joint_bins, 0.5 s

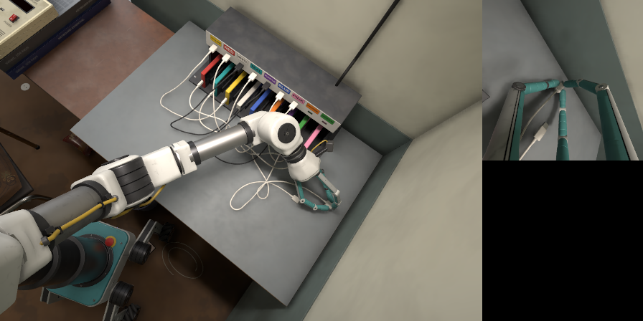R joints 34 1 51 61 -76 -67 138, 419 -718 33, -25 -74 -62, -92 -2 39, 13, tips 0 -14 199, 8 5 198, -12 7 200. Torso joints 464. Base. Camera 180 -464 841, 32 3 -95, 33 -94 8

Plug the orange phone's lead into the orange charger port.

114 109 126 170 141 141 91 0 128 128 128 128 128 128 128 128 128 128 128 128 128
